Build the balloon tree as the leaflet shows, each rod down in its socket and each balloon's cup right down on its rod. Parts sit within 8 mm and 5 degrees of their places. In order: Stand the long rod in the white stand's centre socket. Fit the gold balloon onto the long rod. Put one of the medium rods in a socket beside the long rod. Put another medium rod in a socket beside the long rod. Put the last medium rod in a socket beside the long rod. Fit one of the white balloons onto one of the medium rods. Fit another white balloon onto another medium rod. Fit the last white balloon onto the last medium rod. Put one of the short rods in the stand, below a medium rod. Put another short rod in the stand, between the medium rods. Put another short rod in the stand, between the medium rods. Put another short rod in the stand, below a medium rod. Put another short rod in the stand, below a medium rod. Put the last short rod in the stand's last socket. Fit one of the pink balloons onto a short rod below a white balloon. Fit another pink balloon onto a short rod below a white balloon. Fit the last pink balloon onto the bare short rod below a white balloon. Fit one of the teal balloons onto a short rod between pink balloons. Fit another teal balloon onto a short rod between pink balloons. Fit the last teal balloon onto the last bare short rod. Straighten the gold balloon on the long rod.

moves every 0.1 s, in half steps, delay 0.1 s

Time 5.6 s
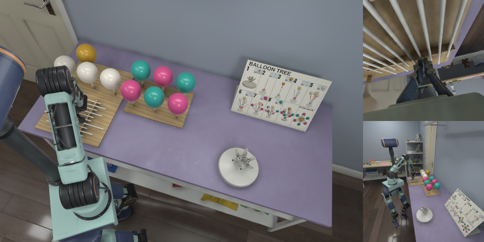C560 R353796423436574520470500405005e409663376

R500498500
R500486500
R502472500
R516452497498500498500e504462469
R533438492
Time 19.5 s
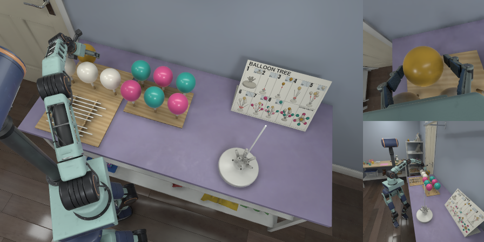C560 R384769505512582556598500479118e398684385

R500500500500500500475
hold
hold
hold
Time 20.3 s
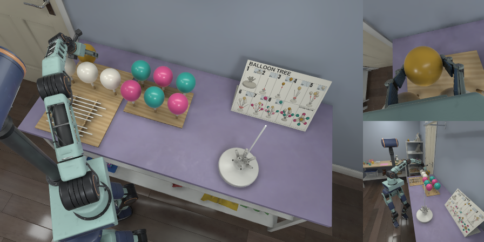C560 R384768505512582556598500479097e398684385

R500488500500500500494
R500472500
R500454500
R504446497
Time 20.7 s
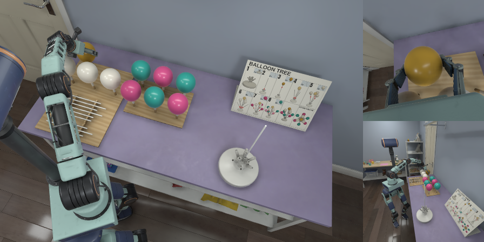C560 R384764505512582556598500479096e399682385

R521436492498502500500
R544430485496504503500
R569432478495504505500
R582442472493506503500
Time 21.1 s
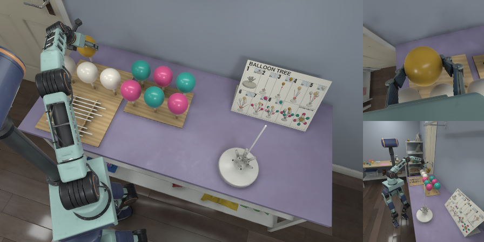C560 R390750503512583555597501478096e402674382

R588448469493508503500
R592452468493508503500
R596456467493506503500
R595458465493506503500
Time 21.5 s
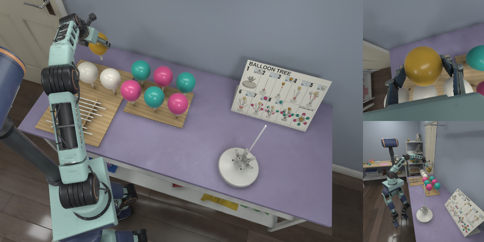C560 R410739496512586550596503472096e413662376

R595460463493508503500
R594462461494508503500
R594462461494508503500
R596462459494508503500
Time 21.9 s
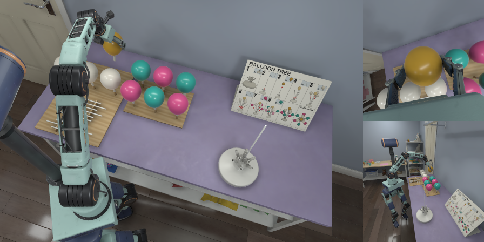C560 R431730487512588546594504467096e424653370

R594464459494508503500
R594464457494508503500
R593462456494508501500
R591462454496510501500
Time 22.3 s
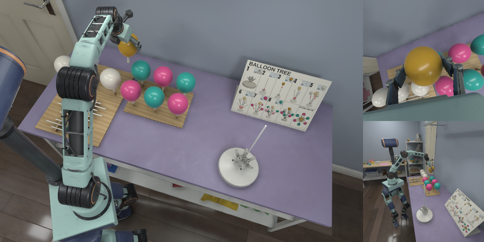C560 R452722478512590542592505462096e433647363

R589462452496510501500
R588462450496508501500
R588462448496508501500
R587462446498510500500
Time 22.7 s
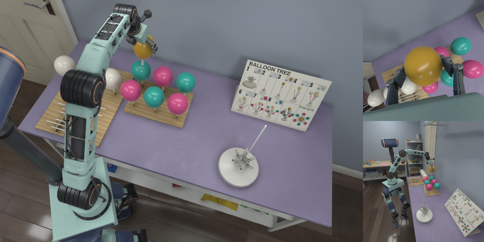C560 R471713467514591539589505456096e439643355

R589460442500510500500
R584462441498508500500
R584462441498510498500
R584462441500510498500
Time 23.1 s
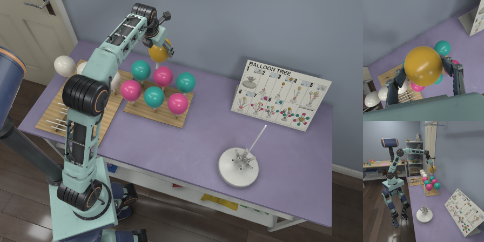C560 R490705454516591537586505449096e444639348

R582460439500510498500
R581462435500510498500
R581464435500510498500
R579464434500510498500
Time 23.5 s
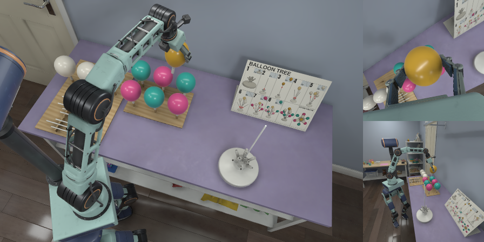C560 R508696441520591536582504443096e447637341

R579462432501510496500e504492477
R578462430501510496500
R574464431501510496500
R576466428501510496500
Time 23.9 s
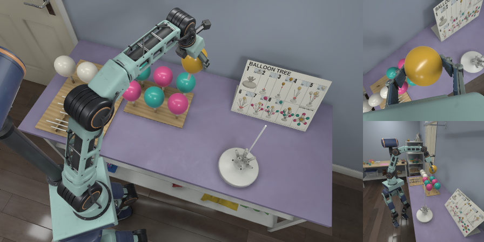C560 R525688425525590535578503437096e449635336

R573466427501510496500
R571466427501512496500
R573468425501512496500
R573470423501510496500
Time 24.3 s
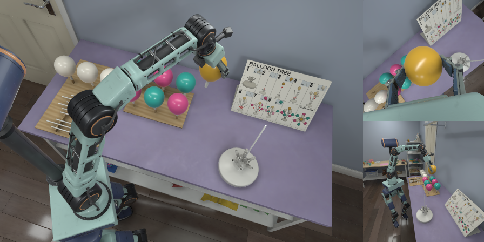C560 R541681409530589534573502431096e452635331

R572468421503510493500
R570466421503512493500
R566468420503512493500
R566470420503512493500
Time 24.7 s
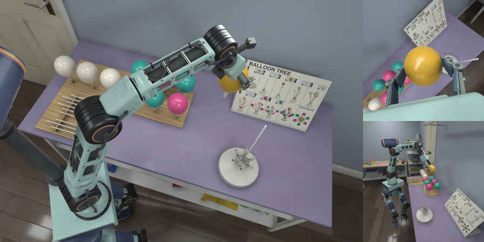C560 R556673392536587534567501426096e456635327

R567468416503512493500
R565468416503510493500
R563470415502510491500
R559472417504512491500
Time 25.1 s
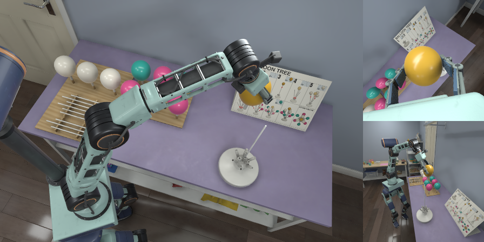C560 R570667373543584532561499421096e461636323

R553474427505510493500
R543480439503508493500
R530488457501506496500
R516490477501504496500
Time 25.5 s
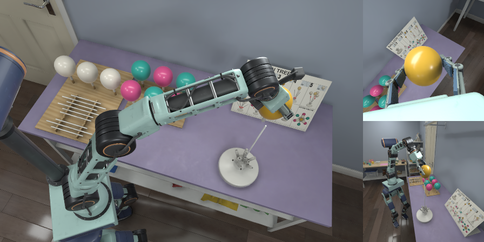C560 R581662358549581531555499417096e466638319

R506496491
hold
hold
R500500500
hold
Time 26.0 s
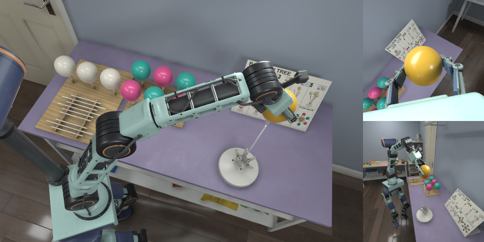C560 R582661356551580531554498416096e467638318

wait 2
R502506500
R504512499500500502500
R504518499
R504520499
R500518500
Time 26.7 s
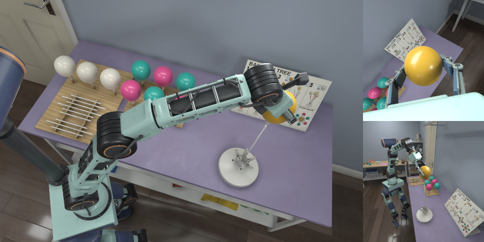C560 R583663356550581531554499416096e467638318

R500518500
R500522500
R500526500
R502518500498502502500
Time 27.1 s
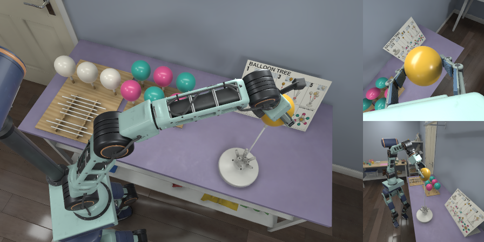C560 R583668356550581531554499416096e465637318

R506510501
R515512501
R518514501500502502500
R514510499
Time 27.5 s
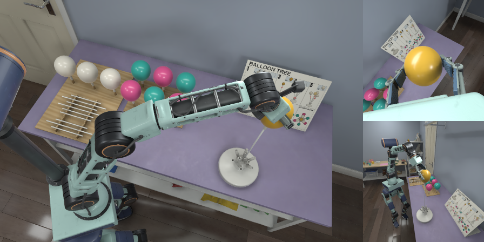C560 R585671356549582530553499416096e467638318

R508506500500502502500
R504500499
hold
R502498500
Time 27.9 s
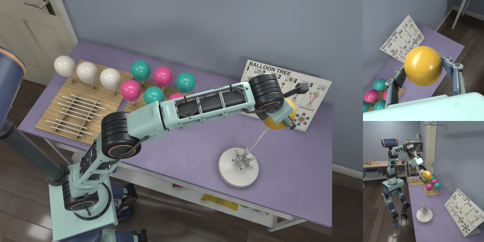C560 R587672356548582530552500415096e470640319

hold
hold
hold
R500500500500500500510
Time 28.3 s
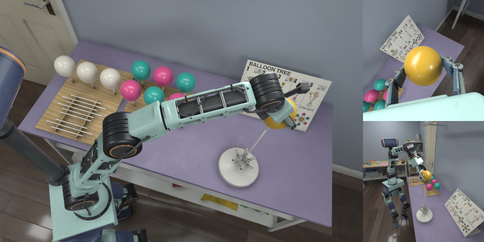C560 R587672356548582530552500415096e470640319

R500500500500500500509
hold
hold
R500500500500500500524
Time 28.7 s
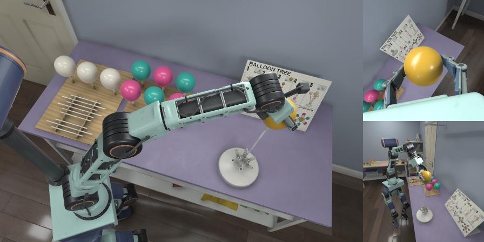C560 R587672356548582530552500415105e470640319

hold
hold
hold
hold
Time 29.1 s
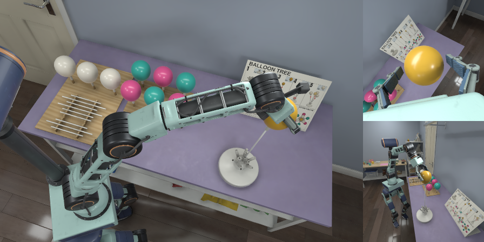C560 R587672356548582530552500415129e470640319

hold
R495494497
R489484494
R482470489
R477460484
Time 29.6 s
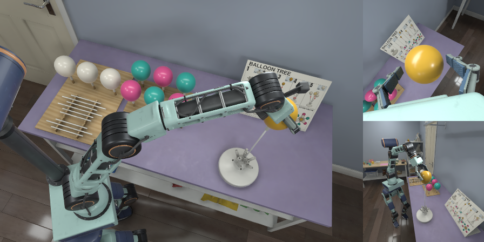C560 R586671356548582530552500415129e469639319

R472456483
R468456484
R449470491499502506500
R423498503495506517500
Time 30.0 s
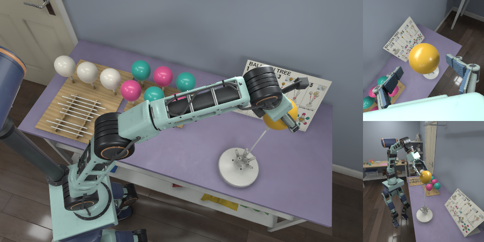C560 R580661352549582530552500415129e465637317

R407524516494508523500
R403544525493510526500
R406556528493510528500
R408560532495510529500
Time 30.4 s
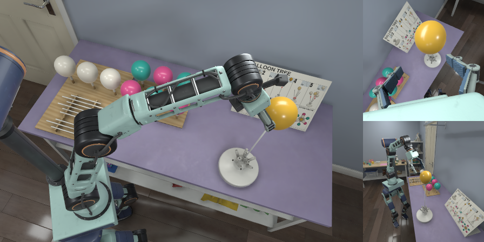C560 R562665355538589524547504412129e455632317

R412562531495510529490
R410564532495508527500
R410564532495508527474
R412564531497508527500
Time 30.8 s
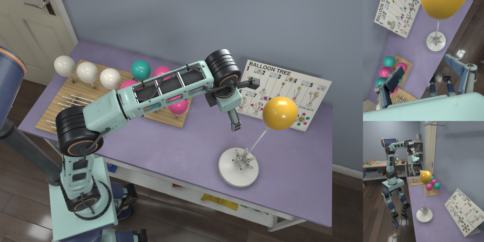C560 R542679361521596519538510408120e447630316

R414564531499508527476
R414562531499508527500
R414562531499506527473
R414562531501506526500
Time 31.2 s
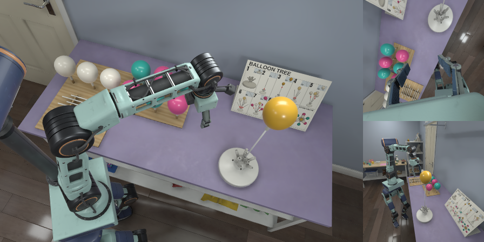C560 R523693368503599517529515406086e442629316

R410562530501506526473
R410560530503506526500
R412560529503506524472
R414560529503506524500
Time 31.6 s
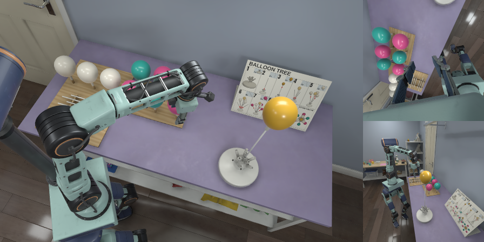C560 R503706375485597518521521405053e439628315

R410558530503506524473
R412558529502506522500
R410558528504506520482
R407558526504506522500
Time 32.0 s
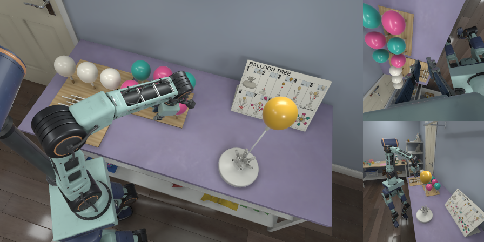C560 R484719382470593521513526404019e438628316

R409554526502506520500
R412554527501506518500
R409554526501508518500
R407554524501508518500
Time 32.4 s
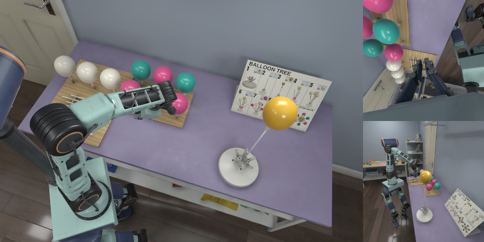C560 R464732388458587524504528404010e438628317

R405554524499508516500
R407552524499506516500
R405550523499508516500
R405550523497508515500e505508536
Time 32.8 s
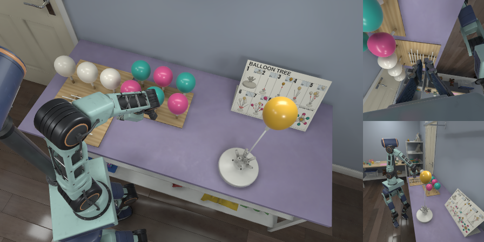C560 R443744393448582526495528404010e439629321

R404548521496508513500
R402550521494508511500
R406548520494508511500
R402550521494508511500
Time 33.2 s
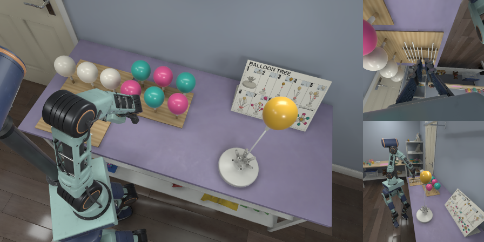C560 R422755398442577526487523404010e441631330

R400550519492508510500
R402548519491508508500
R401546517491508508500
R403546517491508506500
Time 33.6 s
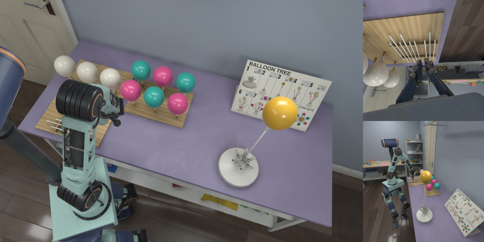C560 R400766402438574525480515403010e443637343

R403548517491508506500
R401550517491508506500
R411544515491506504500e478542565
R423538513490506502500e471536552
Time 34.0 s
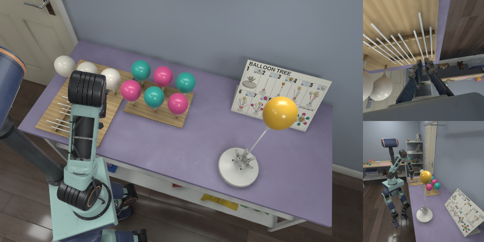C560 R378777405436574522474506404010e442646358

R441530509494504501500
R463518507496502501500
R481508506
hold
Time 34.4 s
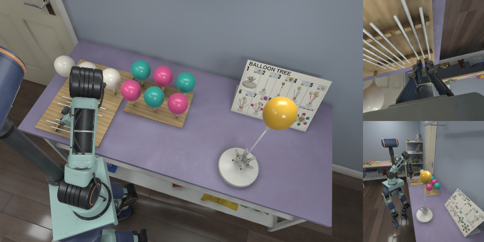C560 R365784407436574519471500404010e437652367

hold
hold
hold
hold
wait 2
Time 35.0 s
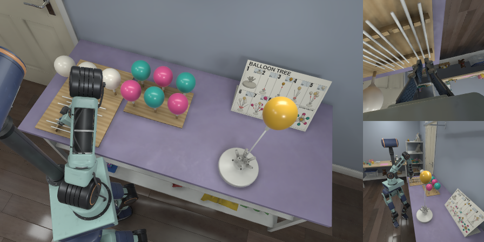C560 R365785407436574519471500404010e437653368

R500514500500502500500
R500528500
R500538500
R500538500
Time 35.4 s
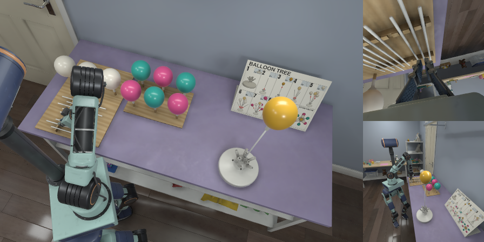C560 R365789407436574520470500405010e436655370

R498534500
R500526500
R500514500
R500506500
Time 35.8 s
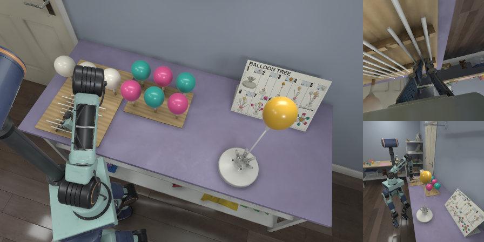C560 R364795407436574520471500404010e435661375

hold
hold
R502500500500502500490
hold
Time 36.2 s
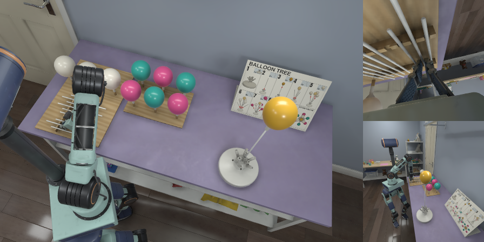C560 R364796407436574520470500405010e435661376

hold
hold
hold
hold
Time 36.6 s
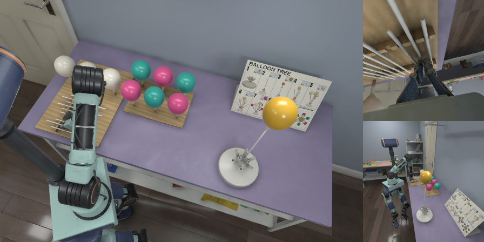C560 R364796407436574520470500405005e434661376

R500498500
R500486500
R502470500
R513450495500500498500
R529434490
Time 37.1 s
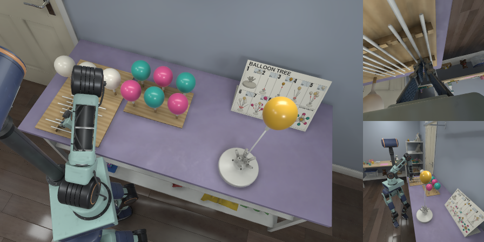C560 R365791407437575520469500405004e435658374

R554430483500498498500
R575438477497500496500
R590446472495500495500
R594454472495500495500
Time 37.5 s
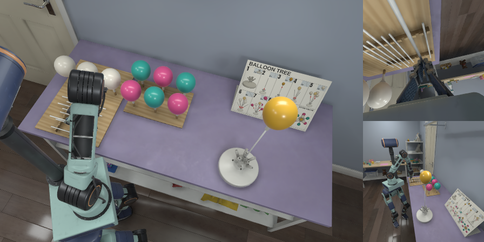C560 R378776403439576520469500405004e440645358

R598462471495500493500
R603464472494500491500
R601468472494498489500
R605470474494498489500
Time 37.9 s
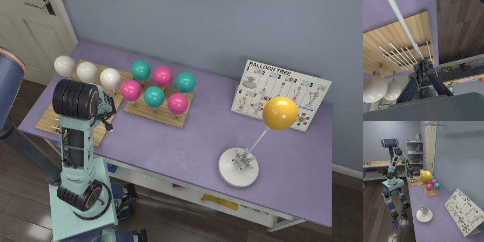C560 R400767397443580519468500405004e440636342

R605472474491500487500
R605472474491500485500
R605472476489500484500
R608472477489498484500
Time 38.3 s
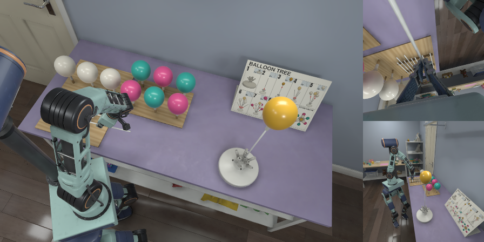C560 R422761391451586514468498405004e438631331

R606474478488498482500
R608474477486500478500
R608474479485498476500
R608476481483498477500
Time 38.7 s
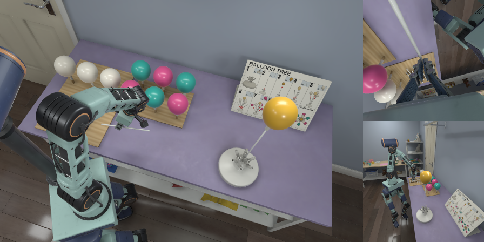C560 R445755386464593506468494405004e438630326

R609476483483498475500
R611476485483498473500
R611478485483498473500
R611480485483498473500
